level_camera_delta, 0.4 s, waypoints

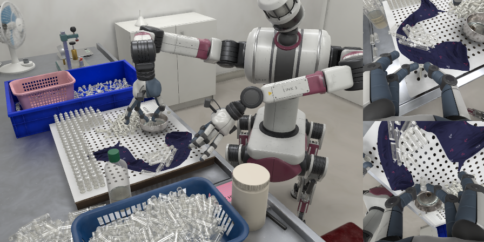R -128 539 1031, 1 100 0, -100 1 7, 6, tips 0 -13 144, 23 77 145, 0 11 146, -23 85 142. L 27 599 965, -77 63 -6, -2 7 100, 9, tips 0 9 147, 23 -58 147, 0 -18 146, -23 -88 140. Camera 676, -2 48 88, 100 4 0

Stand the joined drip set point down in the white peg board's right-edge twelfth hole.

R500500500500500500494t500511495i500500500m500480490r500500500 L506497498499503531491t500495498i500501500m500507498r500500500
